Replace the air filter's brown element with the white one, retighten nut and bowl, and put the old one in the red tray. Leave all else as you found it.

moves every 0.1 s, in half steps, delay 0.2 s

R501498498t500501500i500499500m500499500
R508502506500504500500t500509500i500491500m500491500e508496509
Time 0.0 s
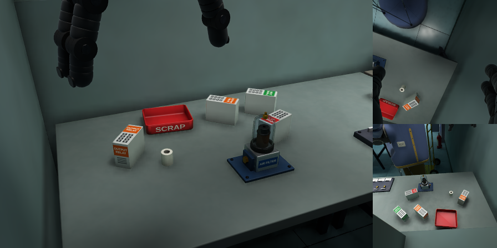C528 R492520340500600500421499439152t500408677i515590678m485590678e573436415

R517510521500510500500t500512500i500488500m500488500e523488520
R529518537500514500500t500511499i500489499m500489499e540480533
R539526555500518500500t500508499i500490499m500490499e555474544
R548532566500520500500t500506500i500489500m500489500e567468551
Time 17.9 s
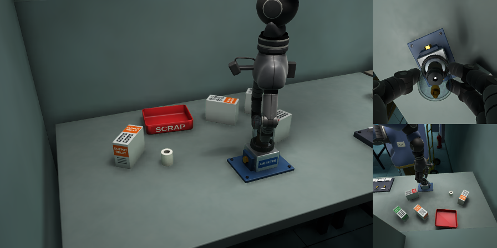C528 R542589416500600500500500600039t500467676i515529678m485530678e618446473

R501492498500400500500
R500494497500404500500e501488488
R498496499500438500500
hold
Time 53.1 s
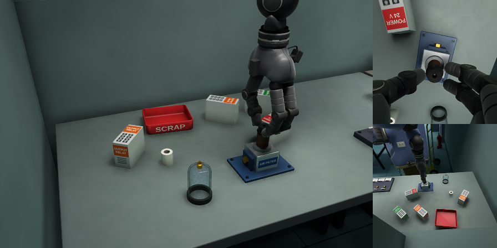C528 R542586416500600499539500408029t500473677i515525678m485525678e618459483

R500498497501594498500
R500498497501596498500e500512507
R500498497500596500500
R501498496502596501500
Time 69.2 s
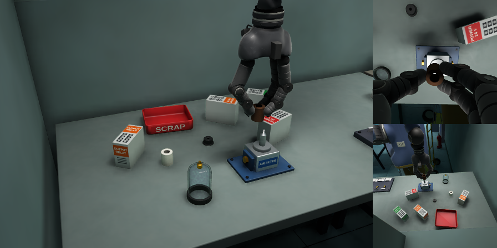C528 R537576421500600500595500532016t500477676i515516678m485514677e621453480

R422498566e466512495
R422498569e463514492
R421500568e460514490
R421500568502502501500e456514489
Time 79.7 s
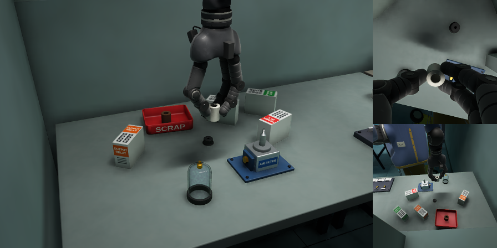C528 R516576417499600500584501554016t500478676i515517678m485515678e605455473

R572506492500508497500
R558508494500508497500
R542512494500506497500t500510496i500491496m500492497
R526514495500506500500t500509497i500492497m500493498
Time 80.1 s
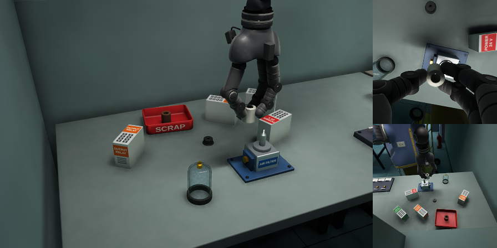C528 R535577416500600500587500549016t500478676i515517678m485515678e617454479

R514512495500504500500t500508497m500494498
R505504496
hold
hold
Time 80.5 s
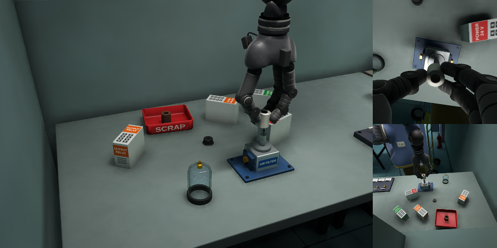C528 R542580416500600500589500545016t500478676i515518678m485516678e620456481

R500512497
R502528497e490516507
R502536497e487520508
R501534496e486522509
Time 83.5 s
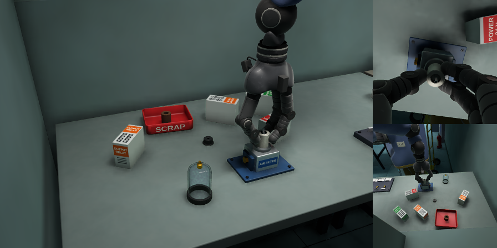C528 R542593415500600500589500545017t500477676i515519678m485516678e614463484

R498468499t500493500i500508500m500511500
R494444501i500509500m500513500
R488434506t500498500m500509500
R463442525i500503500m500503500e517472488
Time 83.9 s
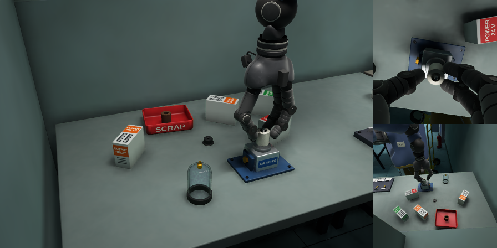C528 R542589416500600500589500545029t500471676i515524678m485523678e616461483

R439460547e498486489
R424480560e483500492
R420494562e474510495
R421508561e467516497
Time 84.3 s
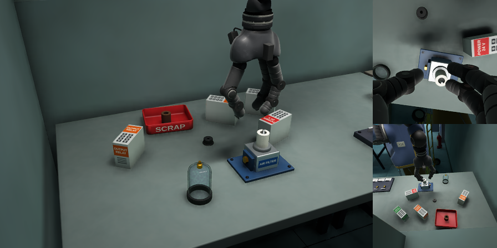C528 R533578423500600500589500545035t500471676i515529678m485529678e619455481

R428518556e461522498
R439538547e460532503
R455556536
R471562521
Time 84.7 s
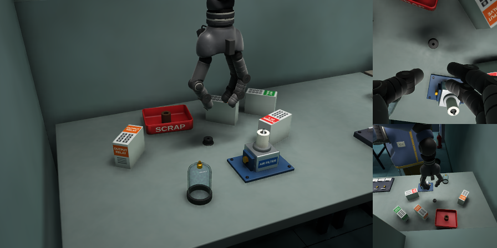C528 R516581436501600499589500545035t500471676i515529678m485529678e612458480

R486560509
R494548501
R498536499
R500518497
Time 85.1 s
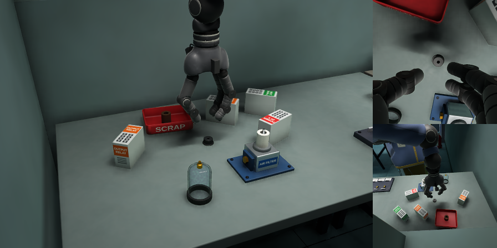C528 R511594441501600500589500545035t500471676i515529678m485529678e605466481

hold
hold
hold
R503518500
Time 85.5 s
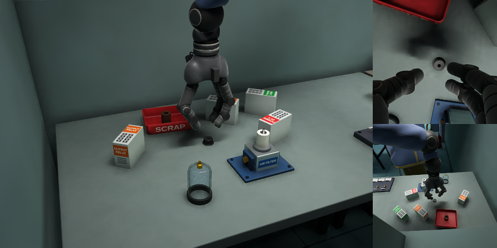C528 R511598441500600500589500545035t500471676i515529678m485529678e603470482

R506538502
R504548501e488528509
R501542498
R501534496
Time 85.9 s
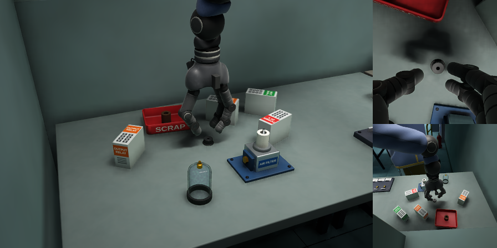C528 R511603442500600500589500545035t500471676i515529678m485529678e603472484

R501524498
R501510498
hold
hold
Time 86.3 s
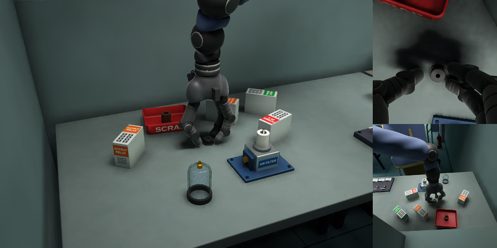C528 R512610442500600500589500545035t500471676i515529678m485529678e600477485

hold
Rt500504500i500496500m500495500
hold
Rt500504500i500496500m500495500
Rt500504500i500496500m500495500
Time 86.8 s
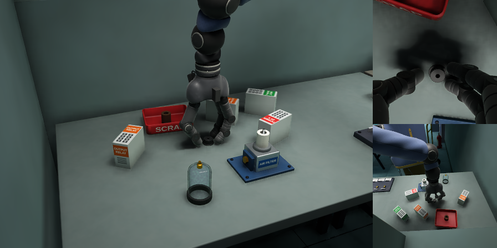C528 R512610442500600500589500545031t500473676i515527678m485526678e600477485

Rt500504500i500496500m500495500
Rt500504500i500496500m500495500
Rt500504500i500496500m500495500
Rt500504500i500496500m500495500
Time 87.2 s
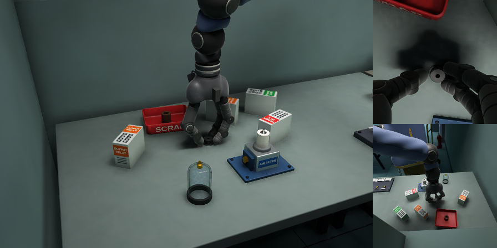C528 R512610442500600500589500545021t500478676i515522678m485520678e600477485

Rt500504500i500496500m500495500
Rt500499500i500495500m500499500
Rt500504499i500497499m500497499
Rt500509497i500495498m500493497
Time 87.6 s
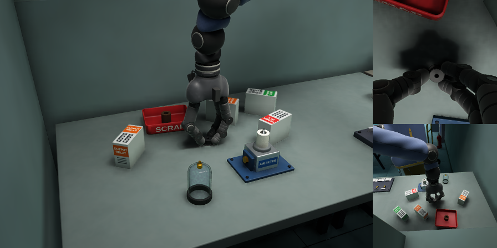C528 R512610442500600500589500545015t500480677i515519678m485516679e600477485

Rt500512495i500494497m500492496
Rt500508497i500495498m500494498
R500492497t500509497i500493498m500493498
R500482497m500492497
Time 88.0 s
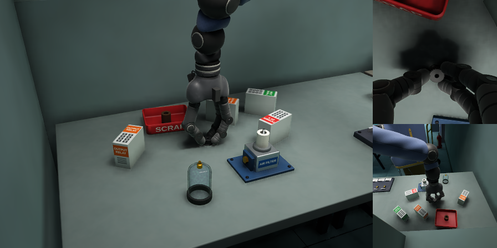C528 R512610442500600500589500545013t500482676i515518678m485516678e600477485

R500470497i500492497
R500458497
R500446497500496500500
R500436497500486500500i500492497m500491497
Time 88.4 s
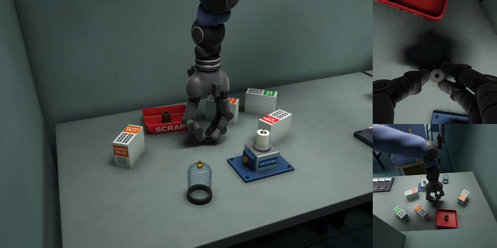C528 R512606442500600500589500545013t500482676i515518678m485516678e601475484

R500428497500476500500t500510496
R502422494501468498500i500491497e520446477
R514426485501466498500e523444477
R530440470498466499500t500511496e531454483
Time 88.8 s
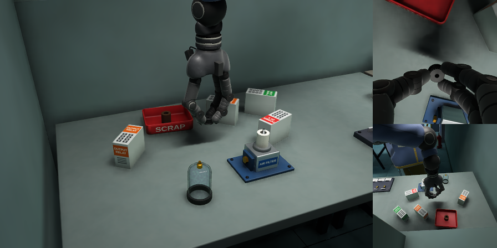C528 R512592442499600500583500556012t500482676i515518678m485516678e606467482

R545458457498466499500i500490496m500490496
R555474451500466500500
R558486446500464500500
R558496446498464499500
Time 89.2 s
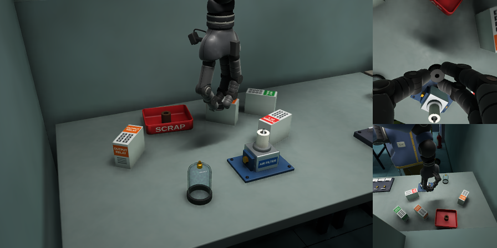C528 R519581435500600500565500576012t500482676i515518678m485516678e612456478

R554498448500466497500
R550500450500466497500e514486495
R545502454498466499500e512488497
R540502460498466499500
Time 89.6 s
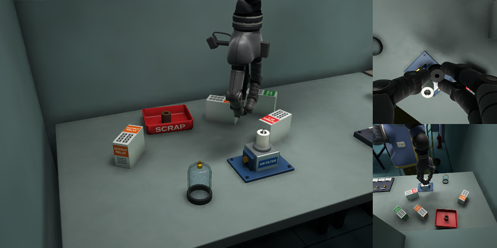C528 R532580424500600501543499590012t500482676i515518678m485515678e618452477

R534504468498466499500
R528508473498466499500
R517510481498468499500
R510510487500472500500
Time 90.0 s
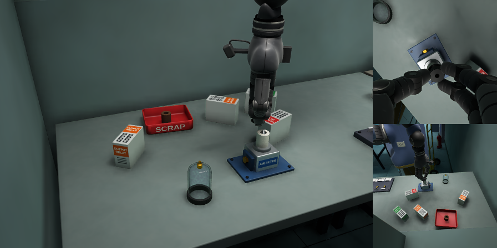C528 R540581417500600500519500598012t500482676i515518678m485515678e620449476

R506508492500480500500
hold
hold
hold
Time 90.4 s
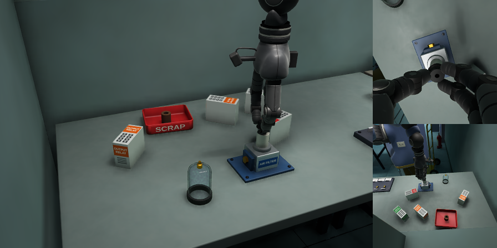C528 R542584415500600500501500600012t500482676i515518678m485515678e619450477

R500498497
R501500498
R503502500
R501504498
R500504497
R500506497
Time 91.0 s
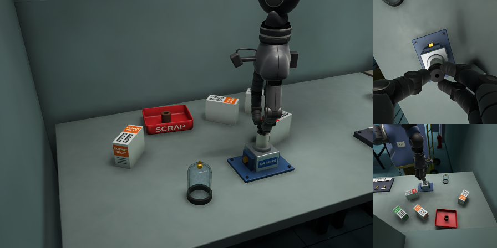C528 R543584415500600500501500600012t500482676i515518678m485515678e620450477

R500506497e497502500
R500508497
hold
hold
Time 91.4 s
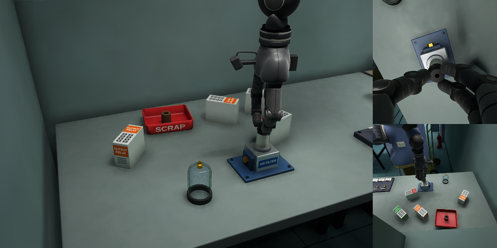C528 R543586415500600500501500600012t500482676i515518678m485515678e619451477

hold
hold
R498500499500516500500
R498500499500536500500
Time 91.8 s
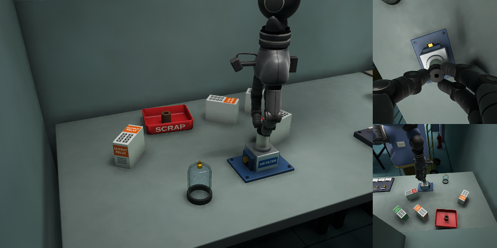C528 R543586415500600500501500600013t500482676i515518678m485515678e618451477

R498500496500564500500
R498500496500586500500e500516513
R497500498500596500500
R497500498502600501500e502518514
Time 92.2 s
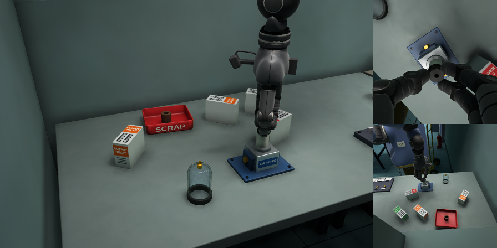C528 R543586415500600500535500594013t500481676i515518678m485515678e618452478

R498500499502600501500
R498500499500598500500e502518514
R498500499500600500500
R498500499502600501500
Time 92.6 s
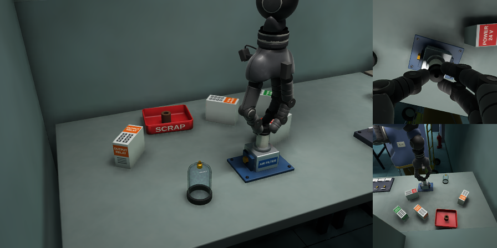C528 R542586415500600500589499546013t500481676i515518678m485515678e617455480

R500500497502598501500e503518512
R500500497502598501500
R500500497502598501500e500516513
R500500497500598500500
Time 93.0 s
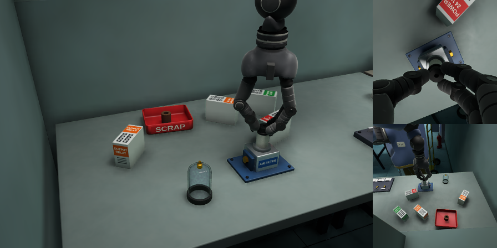C528 R542586416500600500597500475013t500481676i515518678m485515678e617458482

R500500497500598500500e503518512
R501500498502598501500
R501500498503598500500
R501500496501600498500e499516512
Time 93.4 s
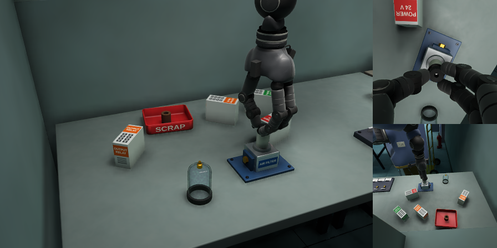C528 R542586416500600499555499417013t500481676i515518678m485515678e617461484

R501500496500598500500
R501500496502598501500t500513495m500492498e503514510
R502500497503598500500
R501500496501598498500e498514509
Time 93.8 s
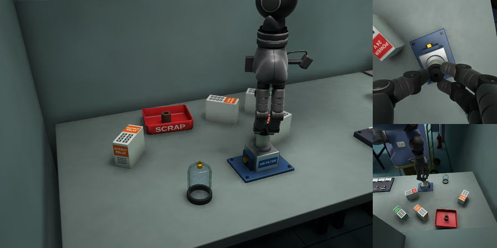C528 R542586417500600499485499401013t500481676i515518678m485515678e618465486

R501500496500596500500
R501500496500596500500
R501500496501594498500e498514506
R499500494501594498500
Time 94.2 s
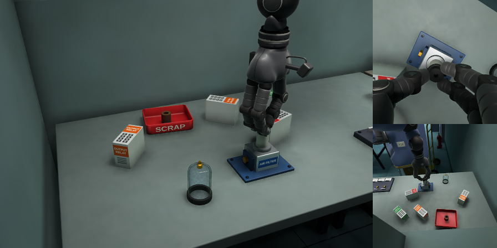C528 R543586417499600500423499436013t500481676i515518678m485515678e618467488

R500500493501594498500e498512506
R499500494500594500500
R499500494500580500500
R499500494500544500500
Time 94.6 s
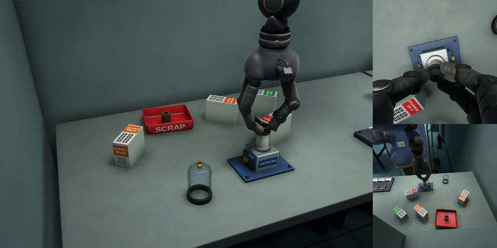C528 R543586416500600500400500501013t500481677i515518678m485515678e617469489

hold
hold
R500498497500500500500
hold
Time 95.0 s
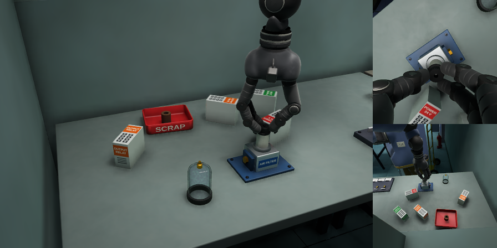C528 R543586416499600500404499529013t500481677i515518678m485515678e617471490

hold
hold
R500498497500500500500
hold
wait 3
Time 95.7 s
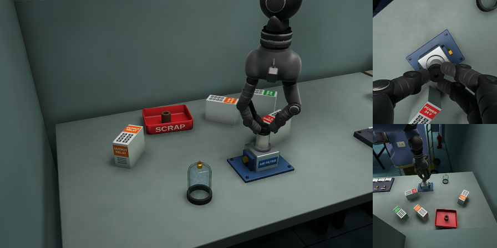C528 R543586416499600500404499529013t500481676i515518678m485515678e617471490

R498500496t500507497i500495498m500495498e502494497
R498500496500498497500t500501500i500499500m500499500e502482491
R498500496500496497500t500499500i500502500m500502500e501478488
R498500496500486500500t500497500i500503500m500503500e504478488
R498500496500454500500t500497500i500504500m500504500
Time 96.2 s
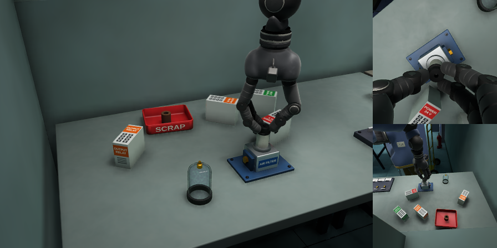C528 R543586416500600500404500528014t500480677i515518678m485515678e617469489

R498498496500422500500t500494500i500507500m500510500e505490496
R498498496498408499500i500504500m500511500
R500498497500404500500t500497500m500507500e505490496
R500498497500404500500m500502500
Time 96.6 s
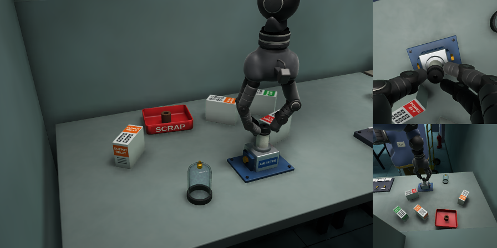C528 R543587416500600500401500488025t500475677i515524678m485522678e617465486

R498498496500404500500m500499500e504488495
R498498496498404499500
R500498497498404499500e505490496
R500498497500404500500
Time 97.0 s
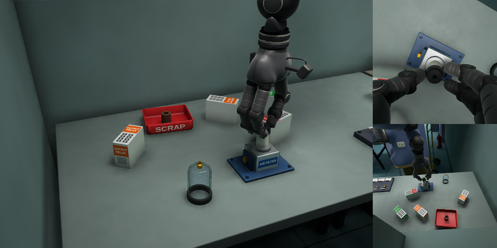C528 R542587416500600500433500426029t500473677i515525678m485526678e617462485

R500498497500404500500e505488496
R500498497500404500500
R500498497500404500500e505488494
R500498497500404500500
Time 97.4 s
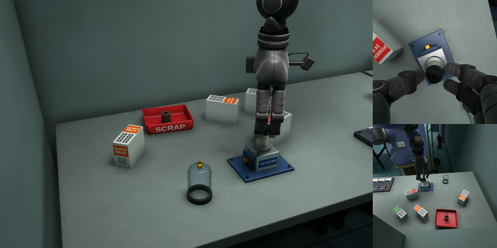C528 R542587416500600500499500400029t500473677i515525678m485525678e618459483

R500498497500406500500e504490495
R500498497500406500500
R500496497500404500500e505488494
R500498497498404499500
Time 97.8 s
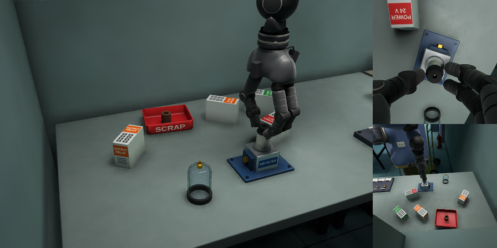C528 R542587416500600500564500423029t500473677i515525678m485525678e618456481

R500498497498404499500e505488494
R500498497499404502500
R500496497499404502500e506486492
R500498497500404500500
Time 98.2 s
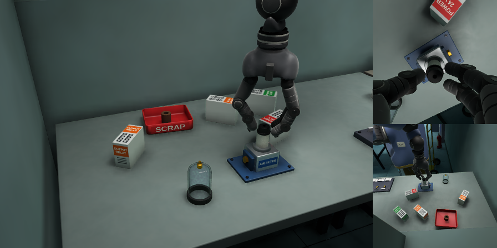C528 R542587416501600500599499485029t500473677i515525678m485525678e618454479

R500498497500406500500
R500500497500404500500e503490492
R500498497500404500500
R500496497500404500500e503486490
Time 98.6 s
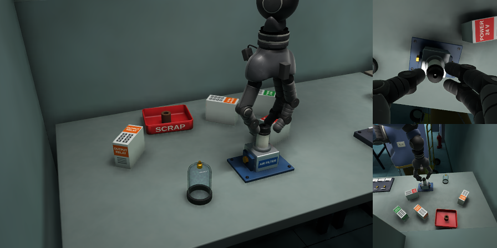C528 R542587416500600500585500553029t500473677i515525678m485525678e618451477

R500498497500404500500
R500498497498404499500e503488492
R500498497498404499500
R500496497499404502500e506488492
